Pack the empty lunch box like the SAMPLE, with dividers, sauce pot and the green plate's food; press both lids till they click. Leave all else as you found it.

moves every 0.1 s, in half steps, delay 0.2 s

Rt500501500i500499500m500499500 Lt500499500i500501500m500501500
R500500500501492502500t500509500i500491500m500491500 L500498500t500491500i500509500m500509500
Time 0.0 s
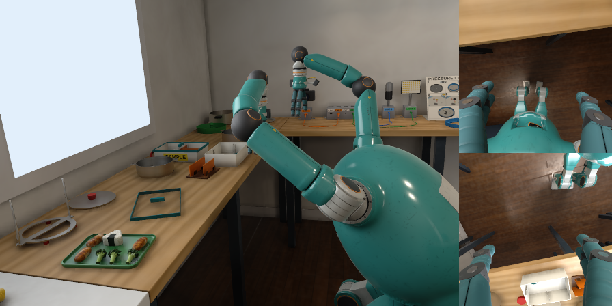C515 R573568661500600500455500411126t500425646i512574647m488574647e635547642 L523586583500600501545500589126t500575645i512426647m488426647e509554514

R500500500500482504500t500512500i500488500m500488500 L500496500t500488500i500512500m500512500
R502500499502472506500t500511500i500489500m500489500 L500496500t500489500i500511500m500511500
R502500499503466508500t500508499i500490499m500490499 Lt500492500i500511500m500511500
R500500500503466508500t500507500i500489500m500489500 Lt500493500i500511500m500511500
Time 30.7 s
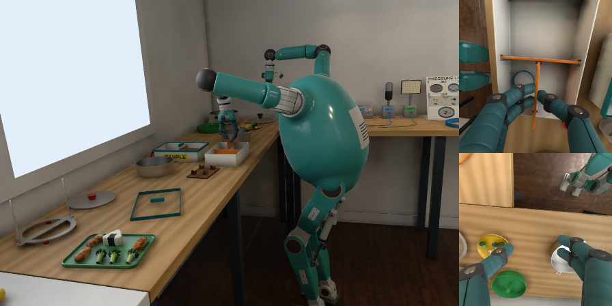C515 R553568820491600501485500401070t500456646i512543647m488543647e632512808 L493606707508600496404508528000t500509644i512493646m488493646e475528638

L502510499
L502526499503502501500
L501536497
L499536498503500501500
L499532498502500499500
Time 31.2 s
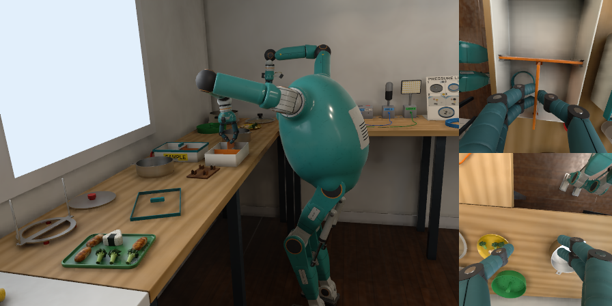C515 R553568820491600501485500401070t500456646i512543647m488543647e632512808 L493609707507600497404508528000t500509644i512494646m488493646e474530638

L502526499
L502516499t500493497i500506497m500506497
L500506500t500499500i500501500m500500501
L500502500t500502500i500499500m500498500
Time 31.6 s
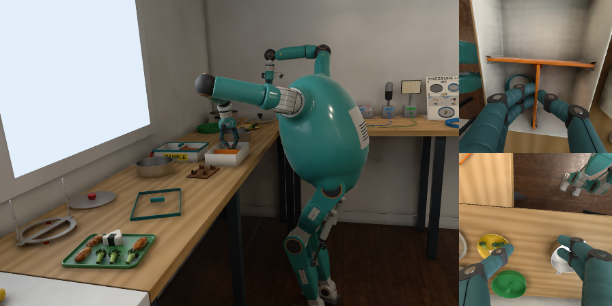C515 R553568820491600501485500401070t500456646i512543647m488543647e632512808 L493616706508600498405508529000t500509644i512494646m488493646e473534638

Lt500503500i500497500m500497500
Lt500504500i500496500m500496500
Lt500504500i500496500m500496500
Li500495500m500495500
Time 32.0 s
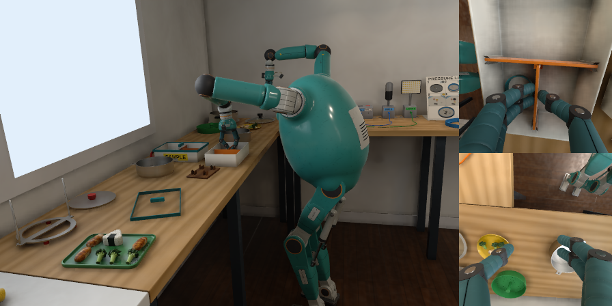C515 R553569820491600501485500401070t500456646i512543647m488543647e632512808 L493617706508600498405508529004t500512645i512491647m488491646e473534638

Lt500501500i500496500
hold
Lt500501501i500498500
Lm500499500
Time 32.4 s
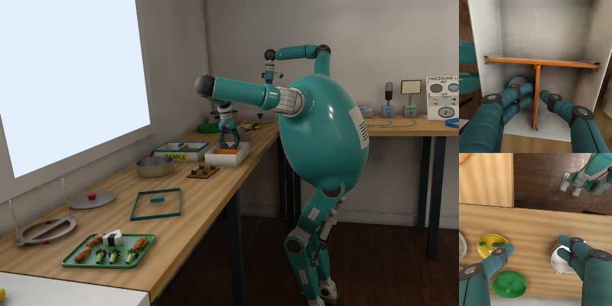C515 R553568820491600501485500401070t500456646i512543647m488543647e632512808 L493617706508600498405508529012t500515645i512487647m488486646e473534638

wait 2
L500482500
L500462500
L498438501500502500500e511464488
L500424507500506500500t500504500i500496500m500496500
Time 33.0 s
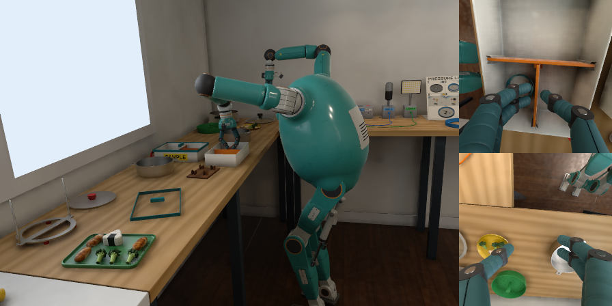C515 R553568820491600501485500401070t500456646i512543647m488543647e632512808 L493614706508600498405508529014t500516646i512485647m488485646e473533638

L509438525503522501500t500512500i500487500m500487500
L523468543503540501500t500520500i500479500m500479500
L540488551504554502500t500524500i500475500m500475500
L546496549504562502500i500482500m500482500
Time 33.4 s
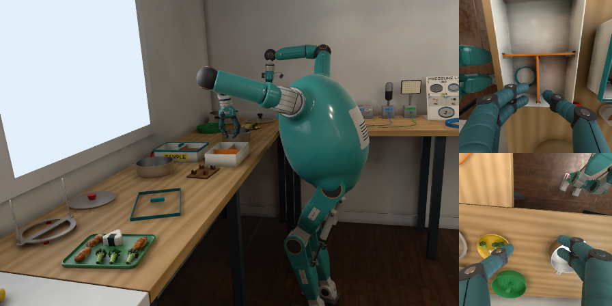C515 R553568819491600501485500401070t500456646i512543647m488543647e632512808 L494601710507600499409507540027t500523646i512479647m488479647e475527638

L511500555504568502500
L463500562506570501500e498516544
L436502560506572501500e499518539
L428502554505574504500
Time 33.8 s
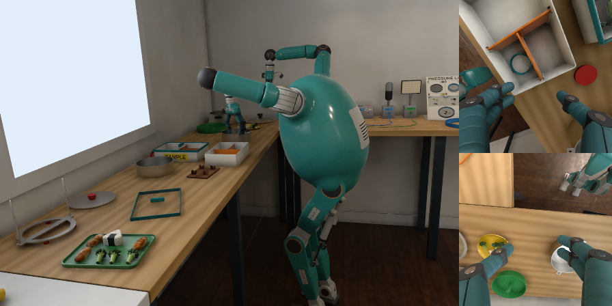C515 R553568820491600501485500401070t500456646i512543647m488543647e632512808 L499600722505600499438504578068t500543646i512458647m488458647e475528651

L428510551505574504500
L434526549502570503500
L447546546502566503500
L459558540502560503500
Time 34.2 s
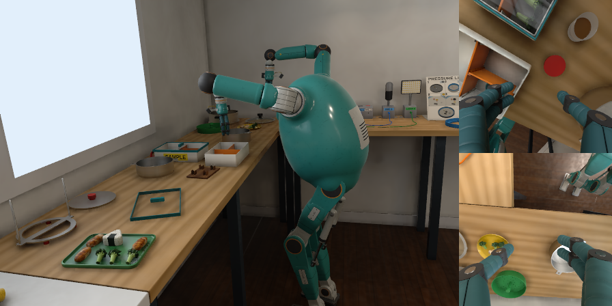C515 R553568819491600501485500401070t500456646i512543647m488543647e632512808 L483602734503600500487501599069t500544646i512457647m488457647e475533659

L475554528502544503500
L488538518502528503500
L497520509
L499506503
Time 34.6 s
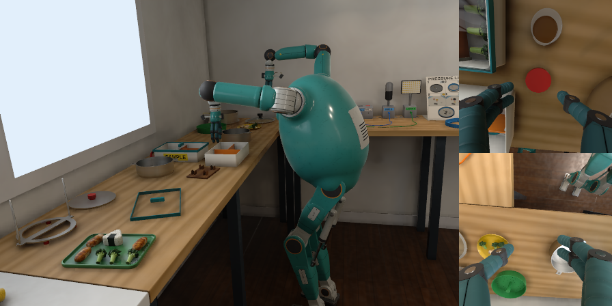C515 R553568820491600501485500401070t500456646i512543647m488543647e632512808 L476613742501600500526500597069t500544646i512457647m488457647e475542667

hold
hold
L500514500
L499528503500502500500
L499542503
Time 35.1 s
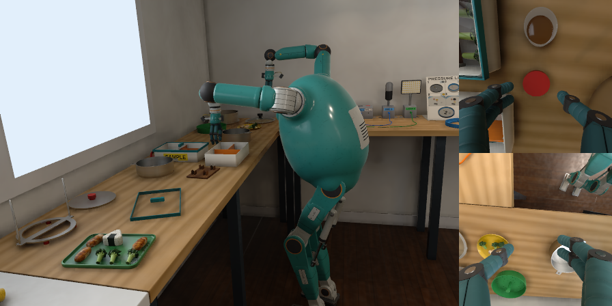C515 R553568820491600501485500401070t500456646i512543647m488543647e632512808 L475614742500600500528500596069t500544646i512457647m488457647e475544668

L501546502
L501538502
L500522500
L500510500
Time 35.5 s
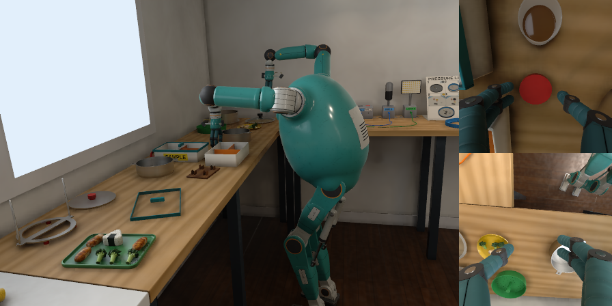C515 R553569820491600501485500401070t500456646i512543647m488543647e632512808 L475622743500600500529500596069t500544646i512457647m488457647e475548670

hold
Lt500496500i500504500m500504500
Lt500495500i500505500m500505500
hold
